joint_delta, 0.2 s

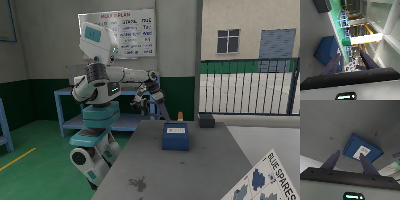R joints 122 41 -114 108 -81 66 42, 512 -151 208, 33 13 -94, -37 93 0, 80. L joints 78 57 -130 139 -56 -69 -154, 442 103 175, 88 -47 0, 0 0 100, 80. Torso joints 318. Base. Camera 610 -1092 544, -19 95 -23, 98 19 -4

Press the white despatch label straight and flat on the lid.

R524555499510518529452500 L499499500499499499501500 B500500500
